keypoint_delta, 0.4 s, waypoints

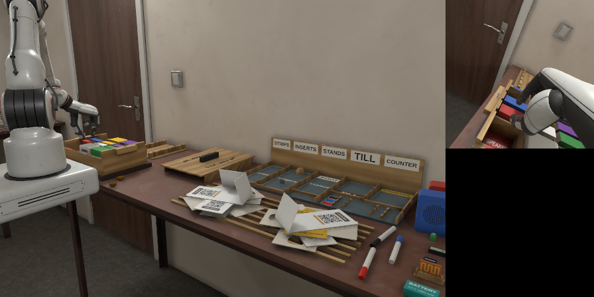R -637 324 1573, -5 97 25, 64 -17 75, 14, tips 21 42 177, 22 92 178, 9 62 101, -14 59 90, -31 55 81. Base. Camera 470, 0 25 97, 100 2 0

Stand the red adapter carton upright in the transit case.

R498493503490503482507502503t500489500i500511500m500500503r500499504l501500502 B500500500
